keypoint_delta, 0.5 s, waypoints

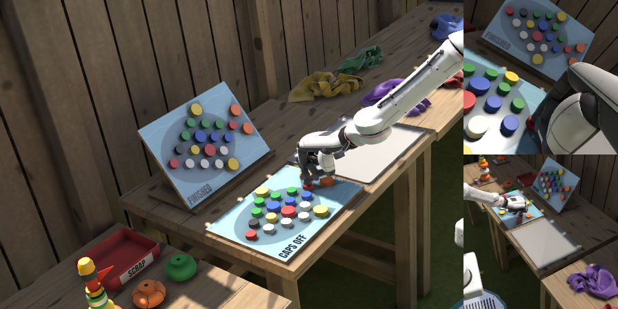R 82 902 1451, -28 95 13, -69 -29 67, 0, tips 30 62 114, 25 66 176, 9 62 105, -14 57 94, -31 55 85. Base. Camera 1764, -8 47 88, 99 16 0

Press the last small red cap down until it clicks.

R498492504507501497506502498t500500500i499504501m500500500r500501500l500500500 B499501500
